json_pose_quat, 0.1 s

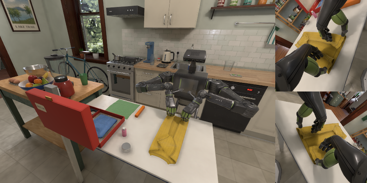R 384 -51 842, 1 1 -100, 82 57 1, 38, tips 15 20 124, 21 73 125, 4 73 125, -12 74 121, -28 76 109. L 386 66 841, 1 -1 -100, -85 53 -1, 38, tips 15 -20 124, 21 -73 125, 4 -73 125, -13 -74 122, -28 -76 109. Base. Camera 1257 132 1469, -77 -45 -45, -51 86 1
{"right": {"position": [0.384, -0.051, 0.842], "rotation": [0.002, 0.464, 0.886, 0.005], "gripper": 0.038, "thumb": [0.015, 0.020, 0.124], "index": [0.021, 0.073, 0.125], "middle": [0.004, 0.073, 0.125], "ring": [-0.012, 0.074, 0.121], "little": [-0.028, 0.076, 0.109]}, "left": {"position": [0.386, 0.066, 0.841], "rotation": [0.000, -0.483, 0.876, -0.005], "gripper": 0.038, "thumb": [0.015, -0.020, 0.124], "index": [0.021, -0.073, 0.125], "middle": [0.004, -0.073, 0.125], "ring": [-0.013, -0.074, 0.122], "little": [-0.028, -0.076, 0.109]}, "base": [0.000, 0.000, 0.000]}

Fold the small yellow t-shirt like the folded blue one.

{"right": {"position": [0.385, -0.052, 0.838], "ring": [-0.012, 0.073, 0.121], "little": [-0.027, 0.076, 0.109]}, "left": {"position": [0.386, 0.065, 0.838], "rotation": [0.001, -0.482, 0.876, -0.005], "thumb": [0.015, -0.021, 0.124], "ring": [-0.012, -0.073, 0.122]}}
